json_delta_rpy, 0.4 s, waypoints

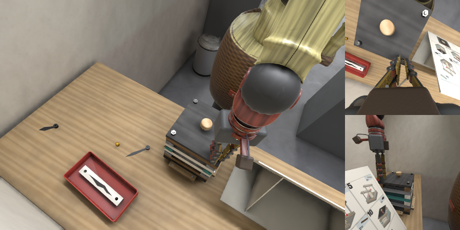R 549 75 196, 0 -1 -100, -53 85 0, 12. Base. Camera 813 65 695, -48 -27 -83, -60 80 8

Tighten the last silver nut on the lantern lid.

{"arm": {"position": {"x": -0.2, "y": -0.2, "z": 0.2}, "rotation": {"roll": -0.1, "pitch": 0.1, "yaw": -3.1}, "grip": 0.21}, "base": {"forward": 0.2, "left": 0.0, "turn_left": 0.0}}
